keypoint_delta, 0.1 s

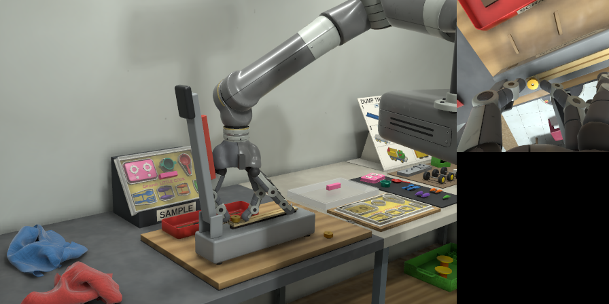R 20 428 1210, 0 100 0, 98 0 21, 28, tips 0 -27 176, 30 121 160, 0 24 178, -30 122 160. Camera 543, 0 23 97, 100 -1 0

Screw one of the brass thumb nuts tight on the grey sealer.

R500500500494500498503501500t500500500i500503498m500499500r500502498
